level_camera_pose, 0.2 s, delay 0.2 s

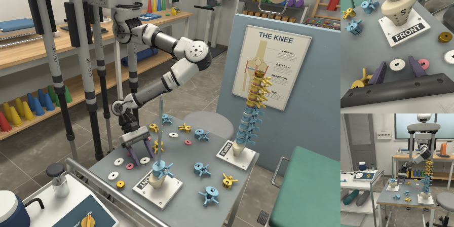R -66 670 667, 45 72 -52, -76 1 -65, 60. Base. Camera 1407, 3 56 83, 100 -5 0
R483667417545572448424501435060 B500500500

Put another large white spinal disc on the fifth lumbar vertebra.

R484668417545572448424501435039
